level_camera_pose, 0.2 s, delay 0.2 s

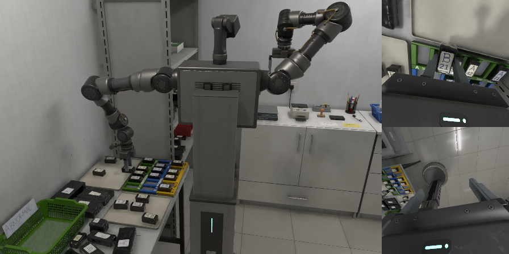R 476 341 1620, 0 100 0, 99 0 -16, 110. L -368 881 1569, 0 100 0, 19 0 98, 37. Base. Camera 1729, 0 37 93, 100 1 0
R619585655500600500599500484110 L408720642500600500519500598037 B500500500

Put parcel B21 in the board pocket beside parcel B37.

L433721635500600500519500598034
